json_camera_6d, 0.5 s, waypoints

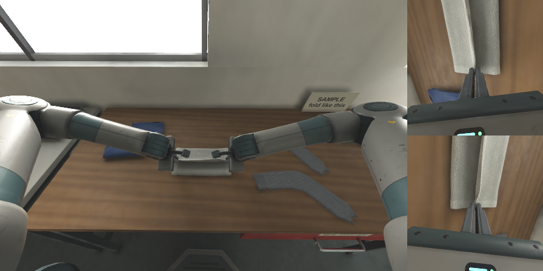R 116 117 708, -5 31 95, 3 -95 31, 4. L -132 114 709, 6 31 95, 1 95 -32, 4. Base. Head 2 46. Camera 1443, 0 -69 -72
{"right": {"position": [0.116, 0.117, 0.708], "rotation": [-0.998, -0.047, -0.033, 0.034, -0.949, 0.312], "gripper": 0.004}, "left": {"position": [-0.132, 0.114, 0.709], "rotation": [0.998, -0.032, -0.049, 0.015, 0.949, -0.316], "gripper": 0.004}, "base": [0.000, 0.000, 0.000], "head": [0.035, 0.803]}

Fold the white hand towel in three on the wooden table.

{"right": {"position": [0.116, 0.142, 0.706], "rotation": [-0.998, -0.051, -0.028, 0.043, -0.969, 0.243], "gripper": 0.000}, "left": {"position": [-0.132, 0.139, 0.708], "rotation": [0.999, -0.025, -0.044, 0.013, 0.969, -0.247], "gripper": 0.000}, "base": [0.000, 0.000, 0.000], "head": [0.038, 0.804]}
